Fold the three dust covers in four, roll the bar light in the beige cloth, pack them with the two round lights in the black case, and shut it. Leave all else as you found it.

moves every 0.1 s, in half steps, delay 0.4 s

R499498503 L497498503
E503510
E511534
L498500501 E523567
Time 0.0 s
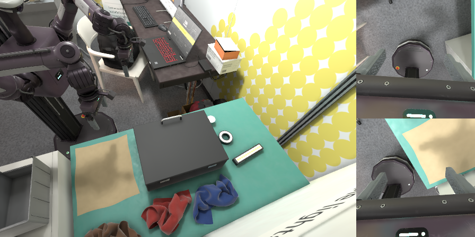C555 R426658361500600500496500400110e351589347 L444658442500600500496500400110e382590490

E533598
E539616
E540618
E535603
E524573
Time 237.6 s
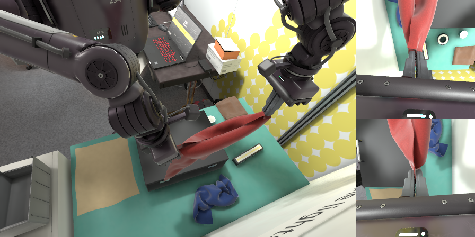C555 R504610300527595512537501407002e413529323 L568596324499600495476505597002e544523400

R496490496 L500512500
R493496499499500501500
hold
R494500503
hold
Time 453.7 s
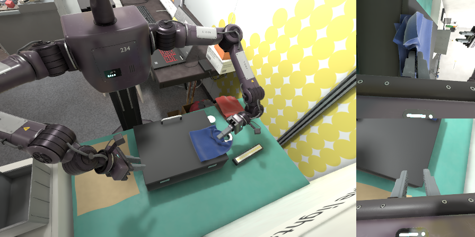C555 R477655310559577525563476426028e363587318 L557679350423537447465407486003e566608446

R541506530480478498500
R539506528482478499500
R539508528482476499500e562482501
R542506528483476501500
R541506530483476503500
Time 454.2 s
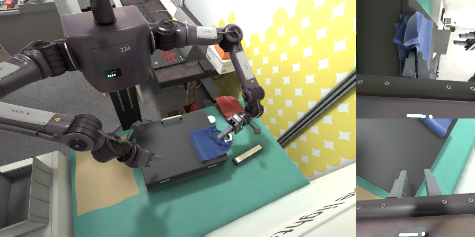C555 R489657318554581523577463448031e376583315 L557679350423537447465407486003e566608446

R541506530483474503500
R542506531484474502500
R542506531484474502500
R542506531483474503500
R541508530485476505500
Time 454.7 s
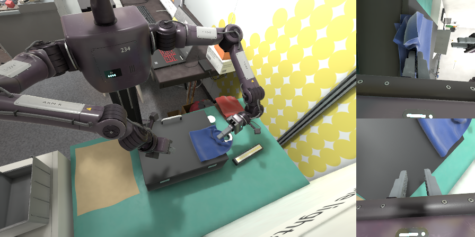C555 R502660325547586521587458475031e393579315 L557679350423537447465407486003e566609446

R539508528486476503500
R536508526484474502500e565488530
R535510524483474503500
R533512523483476503500
R532516522484476502500
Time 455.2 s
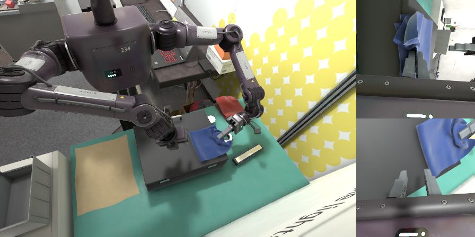C555 R514662334539590518591460503031e412576319 L557679350423537447465407486003e566609446

R529520516489482500500
R526528513494490500500
R523542513
R520552513
R516548509
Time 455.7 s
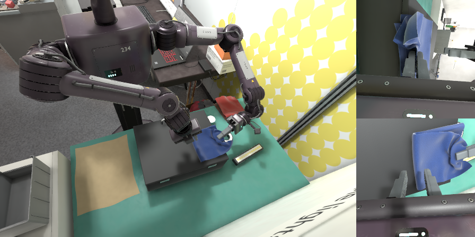C555 R525666340532594513588465531031e428573328 L557679350423537447465407486003e566608446

R509534505
R502516504
R497504503
hold
hold
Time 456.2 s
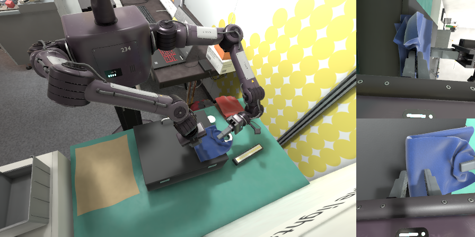C555 R531679343532594513588466534031e437581332 L557679350423537447465407486003e566608446

R499502499495500511500
R499504499491500522500e547510544
R500502503491500519500
R497500503496500510500
hold
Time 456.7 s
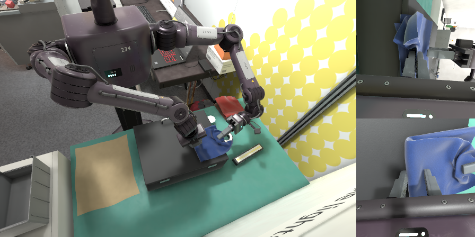C555 R531680343531594513588467534031e438583332 L557679350423537447465407486003e566608446

hold
R496498502
hold
hold
hold
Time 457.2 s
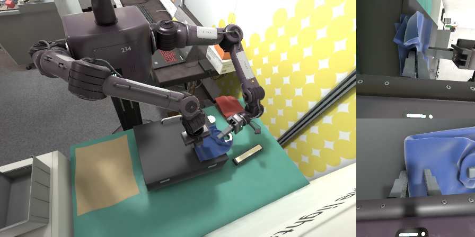C555 R531681343520598508591479535031e445583339 L557679350423537447465407486003e566609446

hold
R494498500499500501496
Re509514503
Re505530494
R497500500e504538490
Re502550486
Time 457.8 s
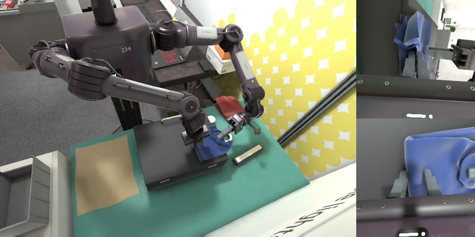C555 R531681343520598508591479535031e445583339 L557679350423537447465407486003e566609446

Re502548489
R496498502499500501490e504540496
R493500502497500503490e509524505
R494500500499500504493e512510511
R494498500499500504500e512506511
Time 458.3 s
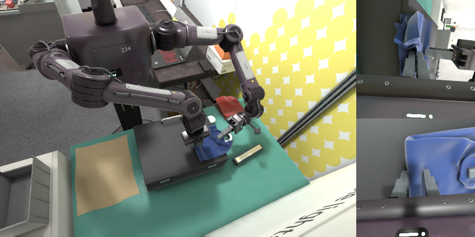C555 R531681343519598508591480535027e445590336 L557679350423537447465407486003e566609446

R493502502499500504494e513500515
R493502499499500504500e513502515
R491502497496500504500
hold
R493504499499500504500
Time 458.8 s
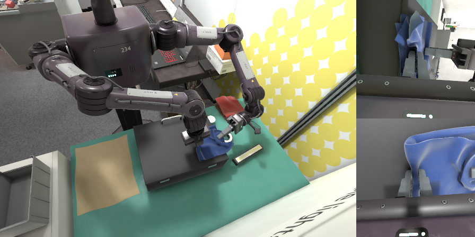C555 R531681343516598506592482536011e446595336 L557679350423537447465407486003e566608446

hold
hold
hold
hold
hold
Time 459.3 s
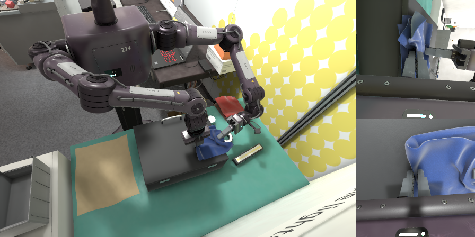C555 R530681342513599505592486536007e448595338 L557679350423537447465407486003e566608446

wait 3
R493502502501500496500 L499496501
R492502500504500490500 L500494503499500501500
R490500499507500484500 L503494503497500503500
R492498500508500477500e452520452 L503494503497500503500
R493496499509500476490 L502494504499502504500e500502489
R493496499509500476500e446524455 L503494506499502504500
R494498500509500476500 L504496504497500503500
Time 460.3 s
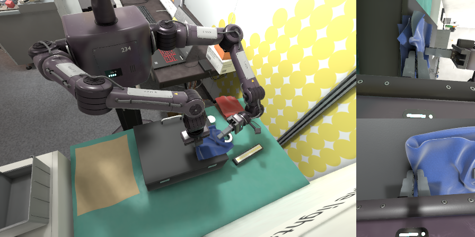C555 R530681342517598506592482536006e445595335 L557679350423536447466407486003e566609446

R493500502509500476500 L503500506
R493498499509500476500 L502498504499500504500
R493500499511500477500 L502498504499500504500
R493500499511500477500 L503500503
R493500499508500477500 L503500503499500501500
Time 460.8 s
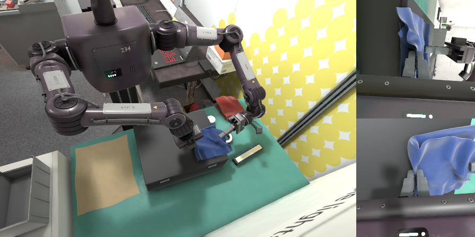C555 R529680342538591514585459533004e430600322 L559678351421532447469406488003e566609445

R494500500508500480500 L500500503499500504500
R494500500505500486500
hold
R497498503501500499500
R497498503501500499500
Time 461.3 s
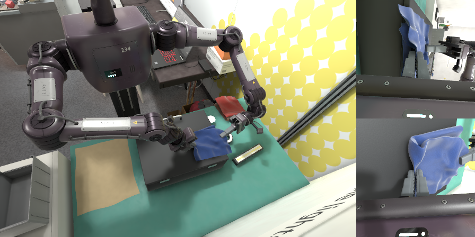C555 R528680342557579522574439529003e415609315 L560678352421530447471405489003e566610445

hold
hold
R497500500
hold
R499498501 L499498501
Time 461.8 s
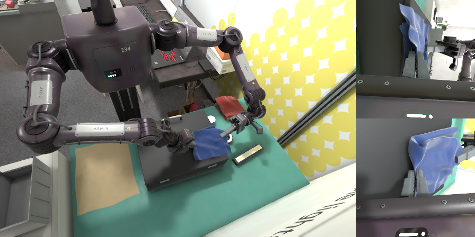C555 R528680342562575524570434527003e411611314 L560678352420529447473404489003e566611445

R502498504 L500498503
R504500504 L503500506499500501500
R509500505 L506500505
R511500505 L507498504499500501500
R511500505 L507498504499500501500
R509500505 L507498507500500503500
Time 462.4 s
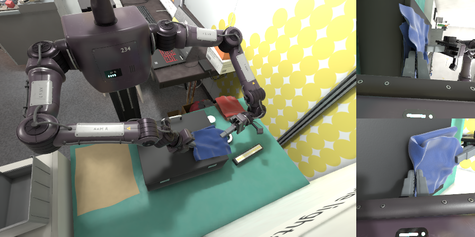C555 R528680342562575524569433527003e412612314 L561678352420528447473404490003e566611445

R509500505 L506498505500500503500
R509500505 L507498504499500501500
R507500504 L504498504
R503500503 L502498504
hold
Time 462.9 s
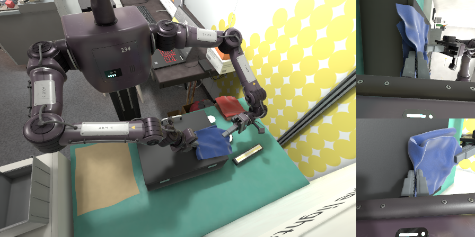C555 R531680343562575524569433527003e415612315 L563679353420527446475404490002e566612444

hold
hold
hold
L497498500500500500513
hold
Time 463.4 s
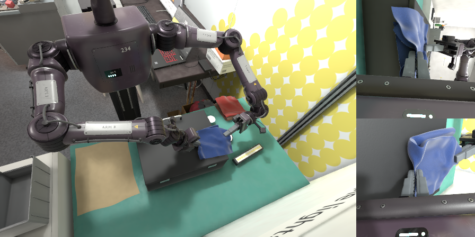C555 R533680344562574524569433527003e417612315 L565679354420526446475404491002e566612443

hold
hold
hold
hold
hold
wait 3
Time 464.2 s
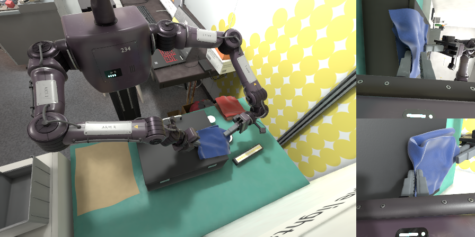C555 R533680344562574524569433527003e417612315 L565679354420526446475404491016e566612443

hold
L502498504499500501500
L509498508499500504504
L516498509499500504500
L519498509499500504509
L520500511497500506500
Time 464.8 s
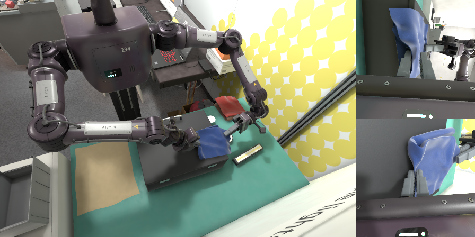C555 R533680344562574524569433527003e417612315 L565679354419525446476403491016e566612443

L519500512497500506513
L520504513499500504500
L523506513499500504514
L517508511499500504500
L510510507497498503514
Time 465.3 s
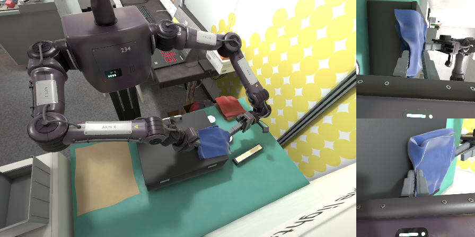C555 R533680344562574524569433527003e417612315 L571679357418520446481402492031e565615441

L499514501500498503500
L490516499503498506507
L484514496
L484510496501498501500
L490502499501498501500
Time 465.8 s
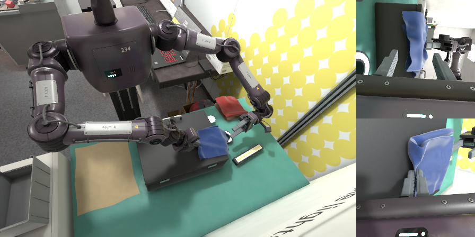C555 R533680344562574524569433527003e417612315 L576683359418516445485401493065e565621437

L496498502
hold
hold
hold
hold
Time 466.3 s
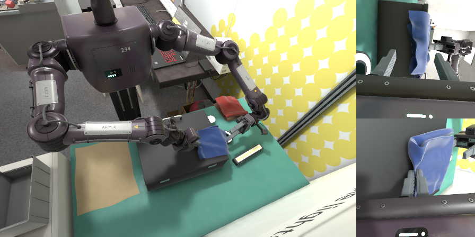C555 R533680344562574524569433527003e417612315 L573685358418515444488401492072e564622437

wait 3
L491496497
L487496496
L483496495
L480498492
L478498491501500499500
L480496492
L480496492
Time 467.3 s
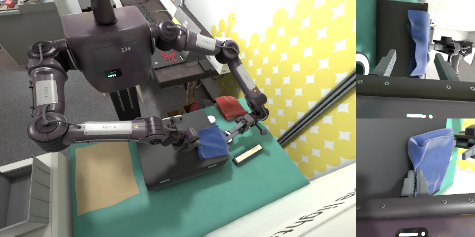C555 R533680344562574524569433527003e417612315 L572685357418515444488401492072e564622438

L479498494
L480496492
L478496491500500500497
L477496489
L477496489
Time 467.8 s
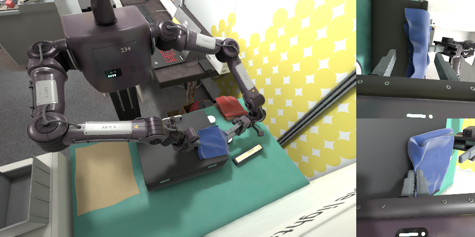C555 R533680344562574524569433527003e417612315 L567685355418516444487401491072e564621440

L478496491500500500496
L480496492500500500486
L487492496
L494490500499500499478
L500488503
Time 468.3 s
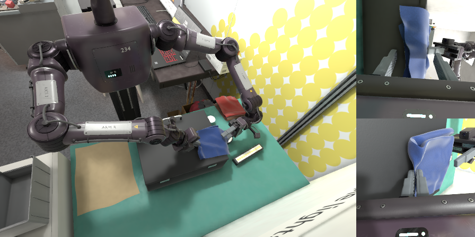C555 R533680344562574524569433527003e417612315 L561685352418516444487401491067e564621441

L503486503500500500478
L504488504
L504494504
hold
hold
